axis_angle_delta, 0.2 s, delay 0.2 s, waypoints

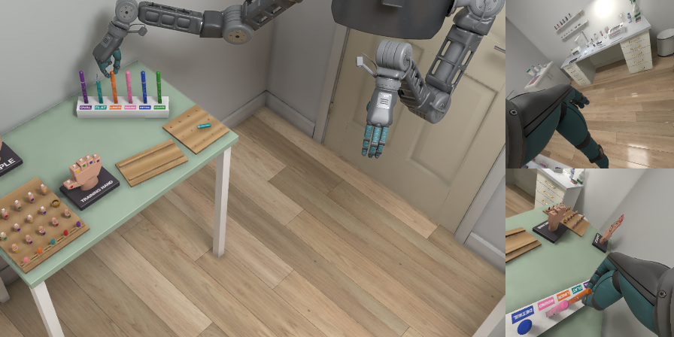R 182 -830 931, -7 4 -100, 80 -60 -8, 3, tips 15 34 124, 16 60 125, 7 44 63, -10 42 56. L 460 -3 1137, 0 0 -100, -100 0 0, 96, tips 15 12 123, 21 -106 124, 4 -106 125, -13 -107 122. Base. Camera 1638 -170 2301, -65 -7 -76, -19 98 7

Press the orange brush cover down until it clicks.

right position: 0.0 0.0 1.9; rotation: 0.41 -0.78 0.47 0.8; gripper: 1.0; thumb: 0.0 -0.5 0.0; index: 0.0 0.3 0.0; middle: 0.0 0.0 0.4; ring: 0.0 -0.1 0.3
left position: 0.0 0.0 0.0
base: 0.0 0.0 0.0
